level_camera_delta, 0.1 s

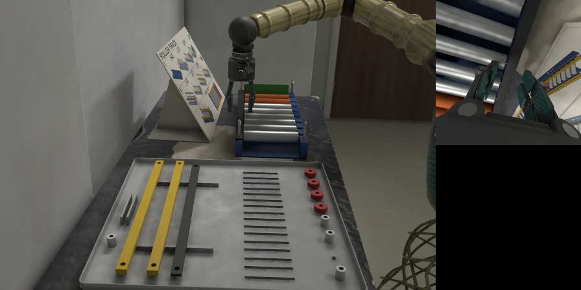R 75 497 1415, 0 100 1, -100 0 6, 50. Base. Camera 1335, 0 41 91, 100 -1 0

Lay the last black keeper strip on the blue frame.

R500498501 B500500500
